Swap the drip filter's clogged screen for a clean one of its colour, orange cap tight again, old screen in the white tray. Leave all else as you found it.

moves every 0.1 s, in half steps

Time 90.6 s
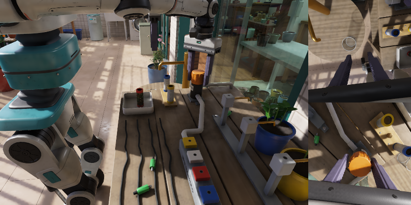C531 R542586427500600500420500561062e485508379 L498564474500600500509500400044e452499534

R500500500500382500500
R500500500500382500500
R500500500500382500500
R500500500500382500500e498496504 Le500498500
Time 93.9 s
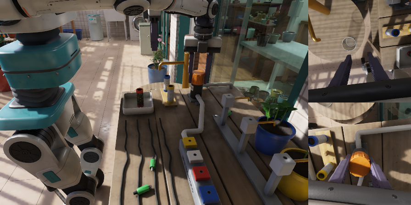C531 R542586427500600500598500478048e485506380 L498564474500600500509500400044e452499534

R500500498498560500500
R500500498500554500500
R500500500500536500500
hold
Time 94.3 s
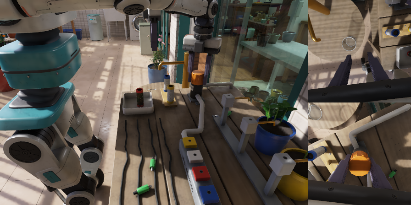C531 R542586427500600500588500453049e485505379 L498564474500600500509500400044e452499534

R502500502
hold
R502500500500510500523
hold
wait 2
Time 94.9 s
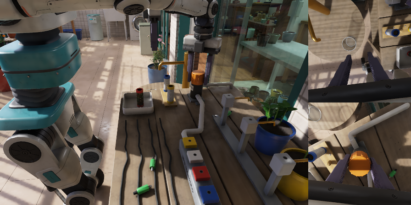C531 R542586427500600500587500451066e485505380 L498564474500600500509500400044e452499534

hold
hold
R498498502
R498482502
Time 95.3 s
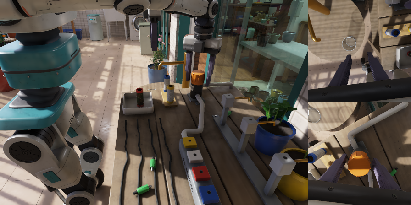C531 R542586427500600500586500449072e485505380 L498564474500600500509500400044e452499534

R500460500
R500440498
R498428496500498500500
R486424479500492500500
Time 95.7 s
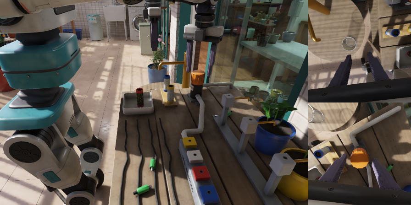C531 R542574427500600500586500449072e485498378 L498564474500600500509500400044e452499534

R472428458500486500500e502424430
R458446436500482500500
R447468420500476502500
R444480415500474502500
